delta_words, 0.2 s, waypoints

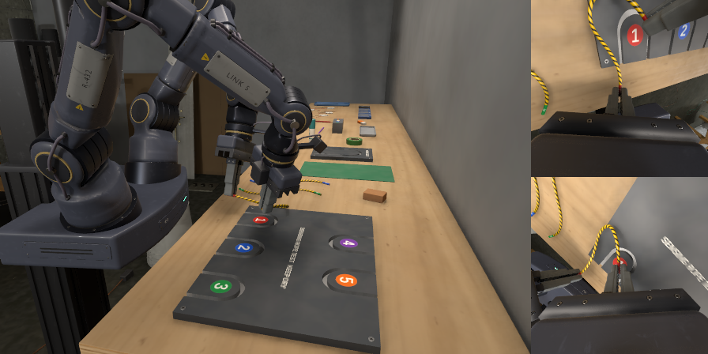R -3 304 694, -20 93 32, 49 37 -79, 4. L -85 303 779, -16 93 -34, -39 -37 -84, 4. Base. Camera 1215, 0 33 94, 100 1 0

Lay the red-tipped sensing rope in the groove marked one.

R left 13 down 3 near 8 cw 7 close 4 L left 1 down 4 near 5 ccw 1 close 4 B500500500
